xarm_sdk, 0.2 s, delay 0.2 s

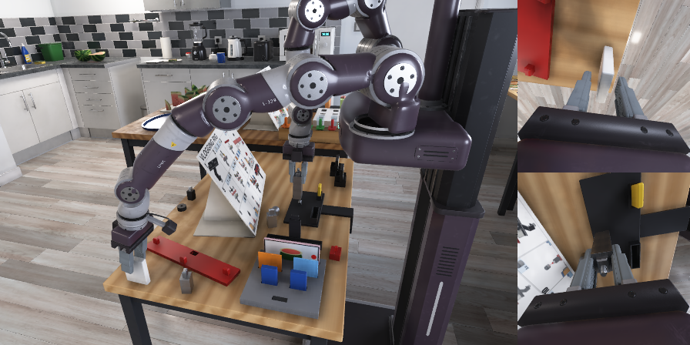R 275 -72 114, 1 0 -100, -100 0 -1, 27. L 612 365 66, 21 -1 -98, 4 100 0, 39. Base. Camera 124 898 607, 25 -87 -43, -96 -27 -3
right.set_servo_cartesian([275.3, -71.5, 113.8, -179.4, -0.1, -89.9])
right.set_gripper_position(246)
left.set_servo_cartesian([612.4, 364.7, 65.6, 180.0, 12.4, 177.8])
left.set_gripper_position(356)
base.move(0.0, 0.0, 0.0)

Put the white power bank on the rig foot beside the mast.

right.set_servo_cartesian([267.4, -70.5, 111.5, -179.8, 0.1, -90.8])
right.set_gripper_position(155)
left.set_servo_cartesian([613.4, 364.5, 65.0, 180.1, 12.3, 177.9])
left.set_gripper_position(0)
base.move(-0.1, 0.0, 0.0)
